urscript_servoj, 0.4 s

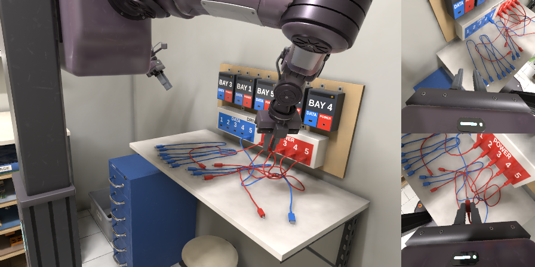R joints 62 73 -84 114 -47 -6 66, 451 -221 159, 25 39 -89, 84 -54 1, 11. L joints 57 98 -75 115 -38 14 65, 450 357 240, 44 -43 -79, -71 -71 0, 23. Torso joints 861. Base. Camera -198 -737 453, 58 75 -31, 80 -59 5
servoj([1.0822, 1.2742, -1.4692, 1.9834, -0.8256, -0.0969, 1.1471]) # right
rq_move(230) # right
servoj([0.9970, 1.7135, -1.3157, 1.9995, -0.6590, 0.2472, 1.1330]) # left
rq_move(202) # left
set_torso([0.861])
set_base([0.000, 0.000, 0.0000])

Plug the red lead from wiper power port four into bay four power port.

servoj([1.0984, 1.2658, -1.3927, 2.0107, -0.8574, -0.2891, 1.5860]) # right
rq_move(255) # right
set_base([0.000, 0.000, 0.0002])
